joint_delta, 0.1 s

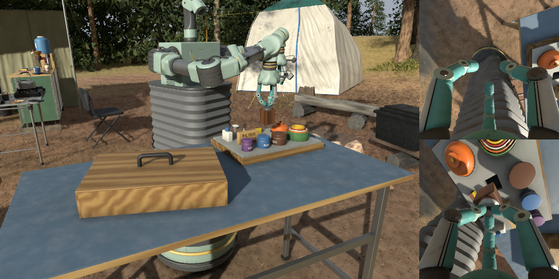R joints 84 10 -69 88 -137 129 -70, 482 31 201, -9 13 -99, 19 -97 -14, 10, tips 0 -14 146, 11 6 146, -11 7 147. L joints 128 83 -109 132 -118 126 -2, 304 386 242, 0 -1 -100, 99 -14 0, 42, tips 0 29 147, 25 -14 147, -26 -15 147. Torso joints 355. Base. Camera 1194 -1056 462, -67 67 -32, 72 70 -2

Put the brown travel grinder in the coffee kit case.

R449492497492464469502506t500522487i474485480m528482478 L500499500501501500502501t500500500i500500500m500500500 B500500500
